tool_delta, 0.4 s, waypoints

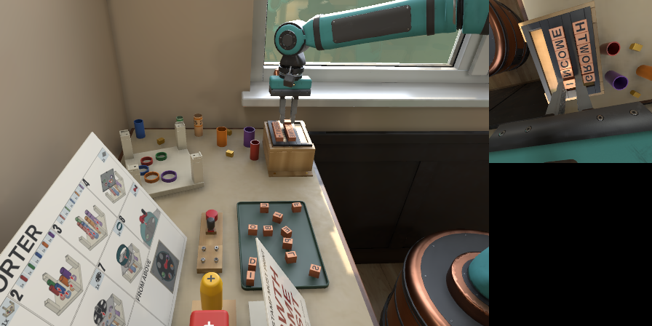R 138 461 916, 1 99 -12, -100 0 -6, 19. Camera 572, 2 56 83, 100 -3 0

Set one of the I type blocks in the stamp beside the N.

R502499506500500500481
